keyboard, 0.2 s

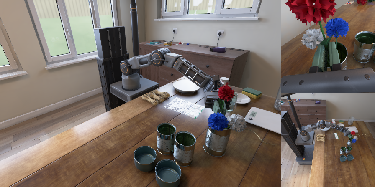R 294 352 491, -24 6 -97, -97 0 24, 10. Camera 1284, -2 47 88, 100 5 0

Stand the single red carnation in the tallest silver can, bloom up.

> z17
